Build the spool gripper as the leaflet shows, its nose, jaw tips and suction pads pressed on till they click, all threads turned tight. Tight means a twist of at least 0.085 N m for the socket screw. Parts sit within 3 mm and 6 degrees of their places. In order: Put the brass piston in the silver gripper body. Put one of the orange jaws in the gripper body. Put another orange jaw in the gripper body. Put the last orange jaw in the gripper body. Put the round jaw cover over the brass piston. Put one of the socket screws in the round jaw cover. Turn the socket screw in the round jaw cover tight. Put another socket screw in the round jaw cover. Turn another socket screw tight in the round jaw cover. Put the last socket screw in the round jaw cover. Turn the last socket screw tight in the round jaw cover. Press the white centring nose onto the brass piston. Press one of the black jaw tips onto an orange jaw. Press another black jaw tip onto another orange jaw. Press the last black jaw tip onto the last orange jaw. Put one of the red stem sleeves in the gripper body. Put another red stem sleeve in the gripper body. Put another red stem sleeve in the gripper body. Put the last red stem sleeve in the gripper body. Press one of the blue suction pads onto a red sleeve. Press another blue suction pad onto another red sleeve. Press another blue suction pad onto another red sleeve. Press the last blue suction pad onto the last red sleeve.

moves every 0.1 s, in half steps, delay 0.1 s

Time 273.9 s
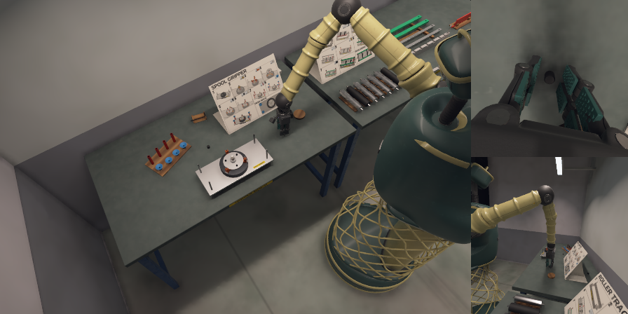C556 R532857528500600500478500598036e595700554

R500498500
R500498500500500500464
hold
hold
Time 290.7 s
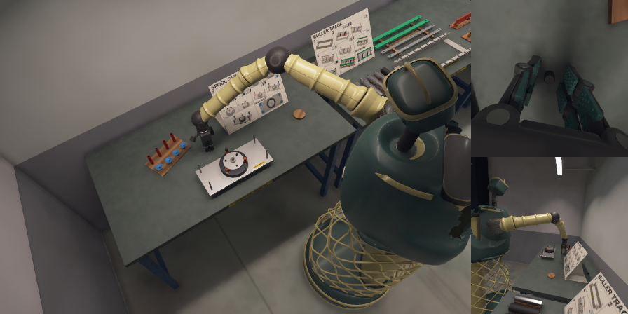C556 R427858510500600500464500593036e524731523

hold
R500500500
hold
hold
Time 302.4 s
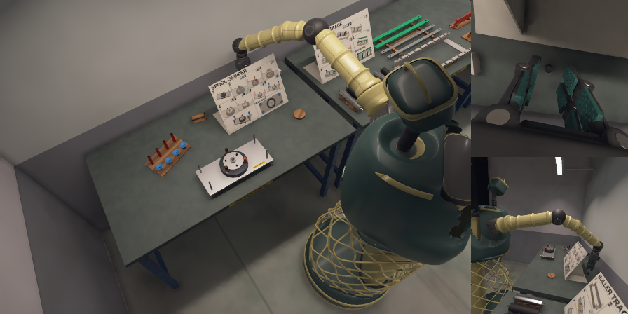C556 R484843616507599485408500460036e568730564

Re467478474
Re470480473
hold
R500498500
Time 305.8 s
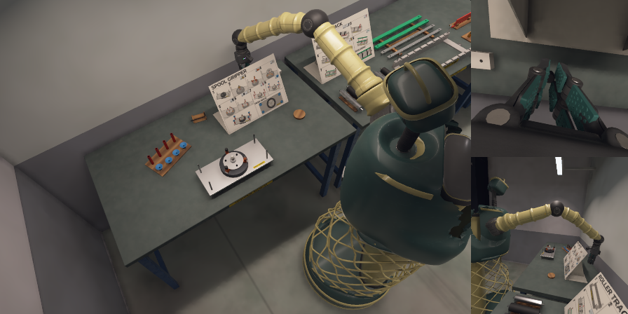C556 R484823615505599487407500464011e567712556

R501388496503506500500
R501390488503506500500
R501390478501506498500
R500394463501506498500
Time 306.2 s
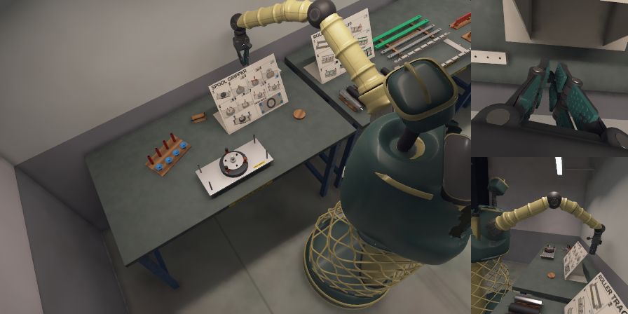C556 R484799613504599489405500468011e572698552

R498400449503506500500
R498412432503506500500
R498428417501506498500
R498446404501506498500
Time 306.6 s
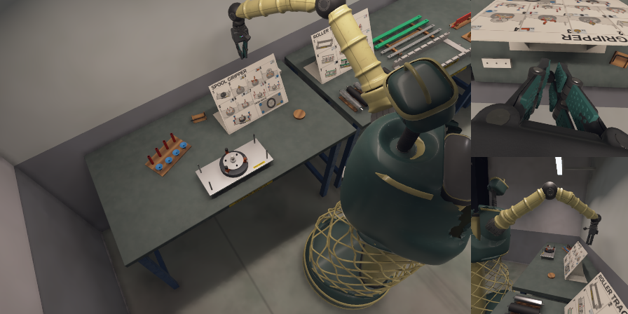C556 R483781600503600491404501472011e577683544

R497462394501506498500
R498476390500506500500
R498486387500506500500e508446444
R495494388502506501500
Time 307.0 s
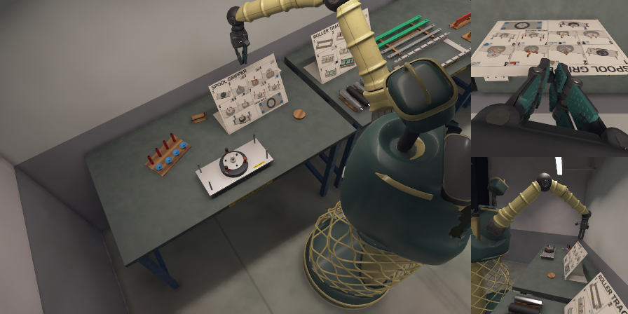C556 R483775577503600492403501477011e580669532

R494500389502506501500
R497504389500506500500
R498506387500506500500
R497510389502506501500
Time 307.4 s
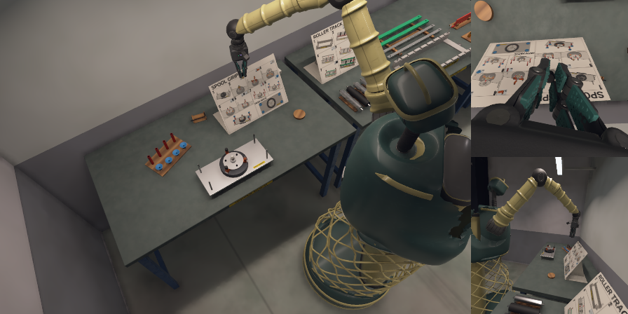C556 R482775553502600494402501481011e581660520

R497514389503506500500
R495520390501506498500e480474439
R496524393500506500500e479478440
R496532396502506501500e478482442
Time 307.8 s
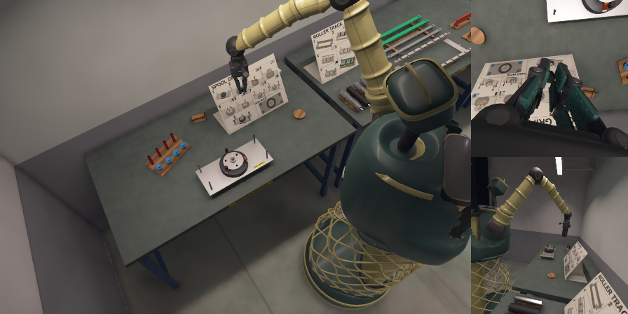C556 R481779529502600495401502486011e577654506

R496538396502506501500e473488441
R496542396502506501500e469492443
R496548400502506501500e467496444
R496554403502504501500e462502443
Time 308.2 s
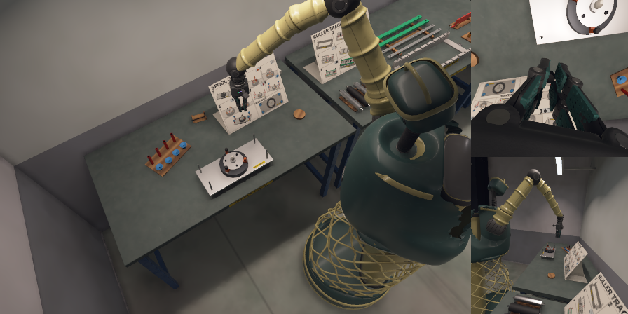C556 R480789507501600497400501490011e570652493

R498558407502506501500e458506442
R497558409500506503500e455510443
R497562409500506503500e453514442
R499566410502506501500e450520439
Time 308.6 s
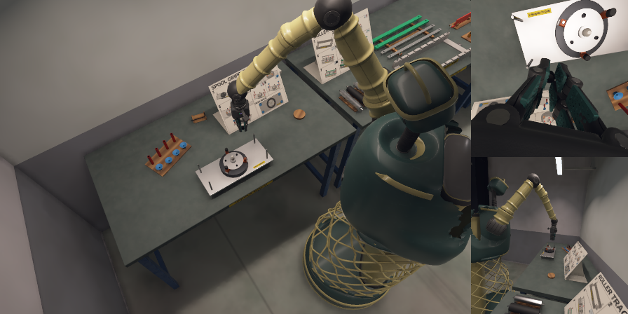C556 R479802486501600499400500495011e560655480

R497564412502506501500e451522438
R497562412e451524438
R497560419502504501500e456526438
R498548434e465522453
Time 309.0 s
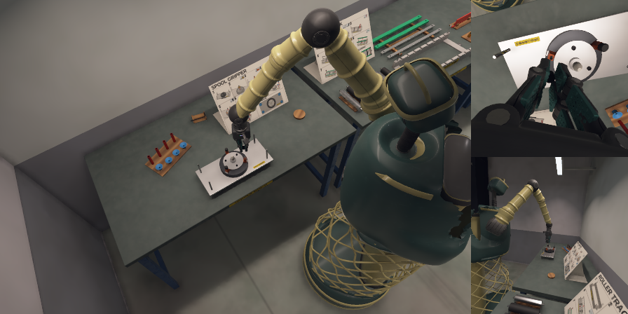C556 R479815468500600500400500498011e549660465

R500532456499502502500e478516469
R501514478e491506489
Re497504500
R500500500
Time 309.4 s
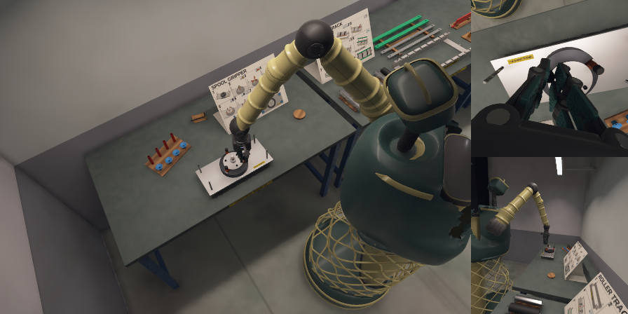C556 R479820462500600500400500499011e546662461

hold
hold
hold
R501500513496500499500
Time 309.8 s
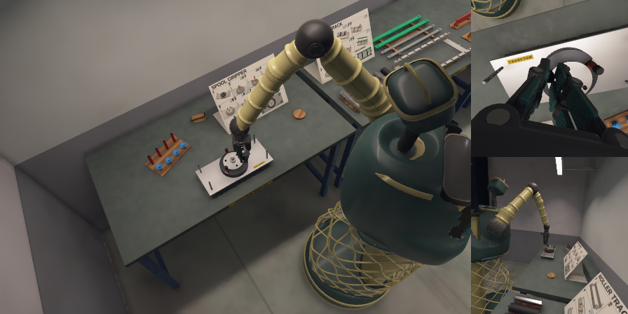C556 R479820462500600500400500499011e546662461

R500504527491500499500
R499512539487500498500
R501520540485500497500
R500528524487500498500
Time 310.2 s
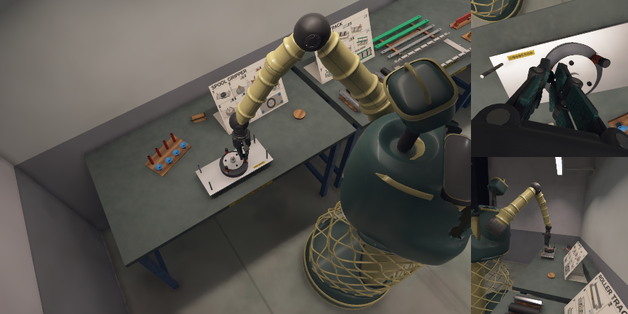C556 R479822468501600493400501499011e546664472

R499532509488500499500
R500530500
R500526500
R503526500
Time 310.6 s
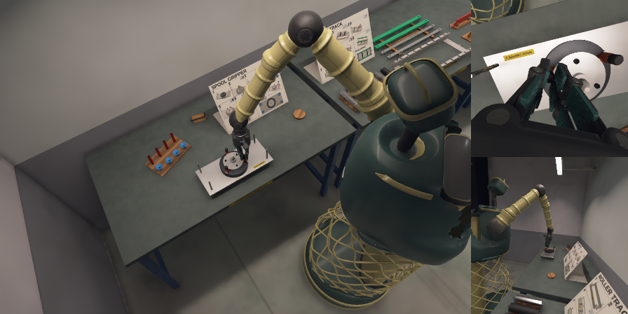C556 R479828470502599486400502499011e543670485

R501528498
R501524498
hold
hold
R501504498
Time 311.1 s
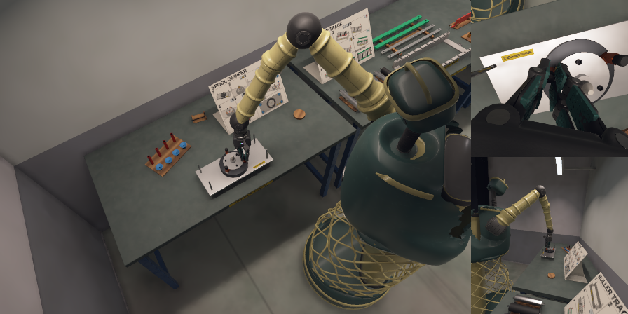C556 R479830470501599486400501499011e541671486

R501496498
R501494498
hold
hold
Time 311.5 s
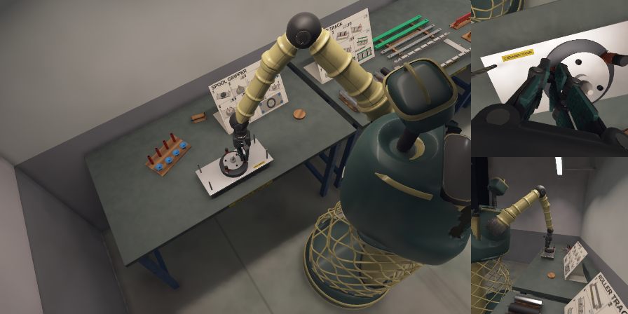C556 R479830470502599486400502499011e542671485

R501496498500500500514
R500498500
hold
hold
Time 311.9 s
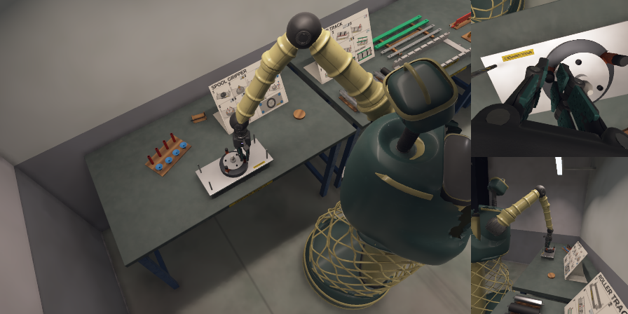C556 R479830470502599486400502499025e542671485

hold
hold
R501500498
hold
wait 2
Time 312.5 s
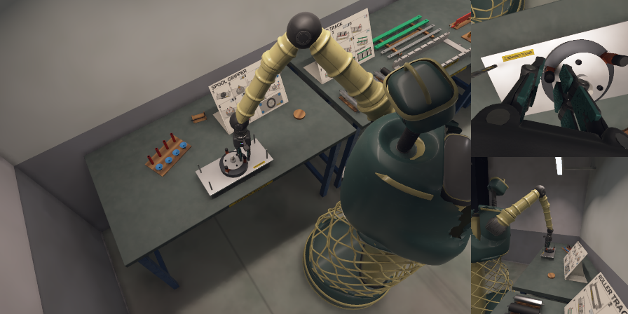C556 R479830470502599486400502499025e542671485

hold
R500488500
R500474500
R501460498
R501454498
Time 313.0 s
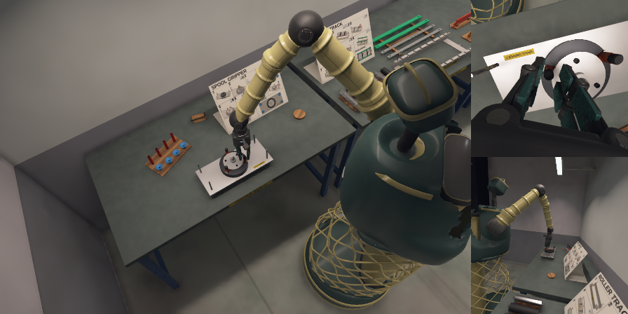C556 R479825470502599486400501499025e545668485

R500458500
R500470500e517482490
R500486500e507492490
Re501498498
